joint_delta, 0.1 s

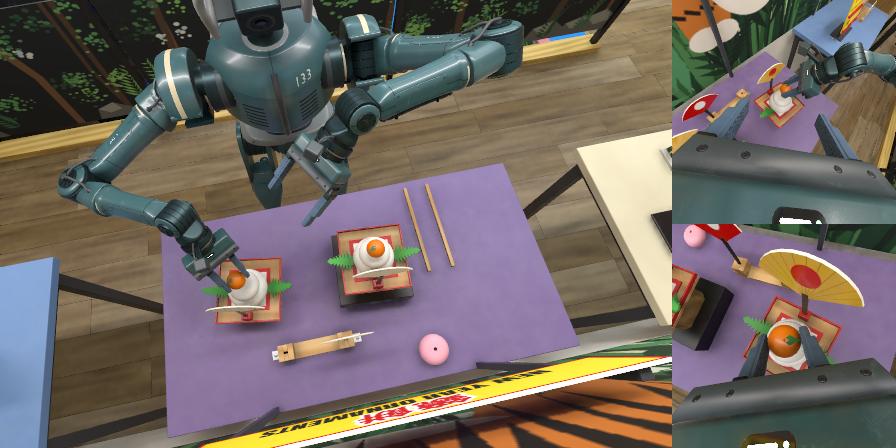R joints 62 60 -56 123 -114 74 29, 480 -192 188, 51 29 -81, 50 -87 0, 43. L joints 130 41 -99 119 -73 41 23, 408 -16 395, 37 -70 -61, -88 -47 1, 92. Torso joints 426. Base. Camera 705 23 1020, -35 5 -94, 21 98 -3

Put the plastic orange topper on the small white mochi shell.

R492497495496489491500496 B500500500
